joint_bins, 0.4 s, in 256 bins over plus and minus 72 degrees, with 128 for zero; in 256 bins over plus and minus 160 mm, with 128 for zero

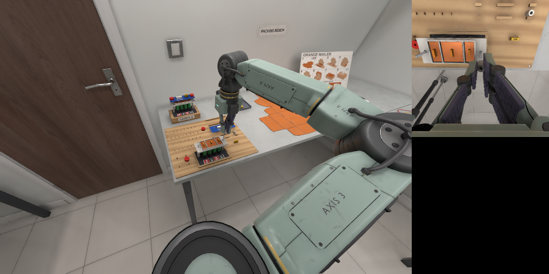R joints 62 112 -78 105 -66 95 21, 681 -42 142, -1 0 -100, 42 -91 0, 9. Torso joints 591. Base. Head 4 44. Camera 238 6 518, 72 5 -70, 7 -100 0

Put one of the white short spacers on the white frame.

128 127 127 129 127 127 128 0 128 128 128 128 128 128
